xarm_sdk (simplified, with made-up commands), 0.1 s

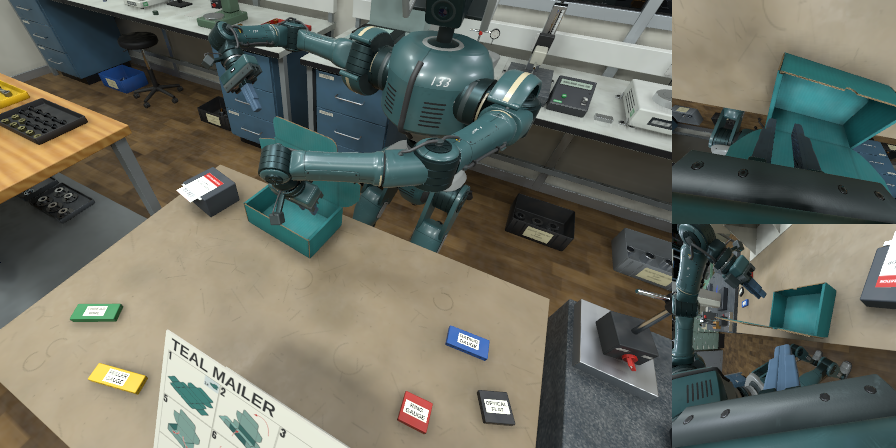R 374 -345 278, 16 76 -63, 44 -63 -64, 0. L 471 -43 157, -43 -6 -90, 17 -98 -2, 23. Base. Camera 858 381 719, -52 -44 -74, -67 74 3
right.set_servo_cartesian([374.4, -344.6, 278.2, -134.7, -25.7, 11.3])
right.set_gripper_position(0)
left.set_servo_cartesian([470.8, -43.0, 156.9, -179.0, 25.9, 10.5])
left.set_gripper_position(177)
base.move(0.0, 0.0, 0.0)

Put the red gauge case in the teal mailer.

right.set_servo_cartesian([373.9, -344.1, 278.7, -134.7, -25.8, 11.3])
left.set_servo_cartesian([470.4, -42.5, 157.2, -179.0, 25.9, 10.5])
base.move(6.8, -21.2, 1.1)
